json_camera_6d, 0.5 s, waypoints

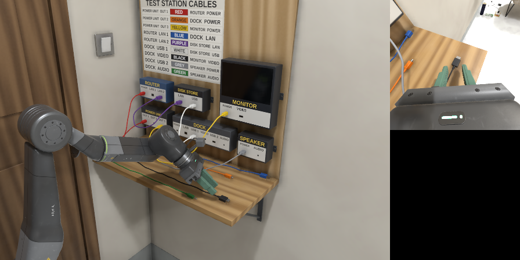R 58 188 1097, 69 70 17, -16 37 -91, 34. Base. Camera 1426, 0 -93 -37
{"arm": {"position": [0.058, 0.188, 1.097], "rotation": [0.702, -0.609, -0.369, -0.157, 0.373, -0.915], "gripper": 0.034}, "base": [0.000, 0.000, 0.000]}

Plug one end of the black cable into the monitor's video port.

{"arm": {"position": [0.075, 0.192, 1.094], "rotation": [0.674, -0.571, -0.469, -0.312, 0.355, -0.881], "gripper": 0.034}, "base": [0.000, 0.000, 0.000]}
